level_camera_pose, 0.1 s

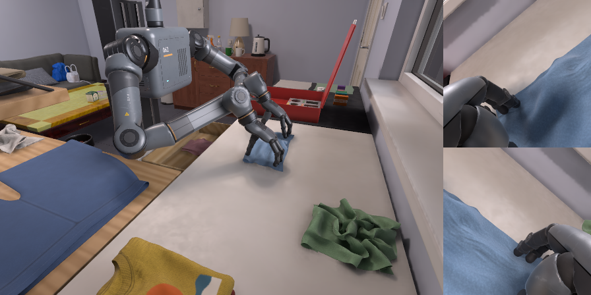R 143 420 733, -3 100 2, 92 4 -38, 90, tips 16 -6 124, 28 99 125, 6 103 124, -17 99 121. L 219 421 934, -2 100 0, -92 -2 40, 96, tips 17 12 122, 29 -101 125, 6 -105 125, -18 -106 121. Base. Camera 1199, 0 47 88, 100 0 0
R536605433497600502592504462090t500500500i500500500m500500500r500500500 L555605484498600500408498540096t500500500i500500500m500500500r500500500 B500500500

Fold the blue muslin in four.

R535606433495600503592505462096t500498499i500502500m500504500r500503500 L555606484497600500408497540096i501495498m500502501
